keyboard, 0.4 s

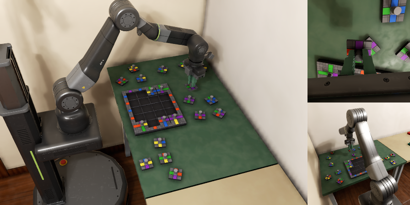R 191 989 1185, -4 100 2, 54 4 -84, 14. Base. Camera 1079, 0 69 73, 100 0 0

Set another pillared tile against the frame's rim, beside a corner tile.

> a43 s48 k1 e37 j2 x5
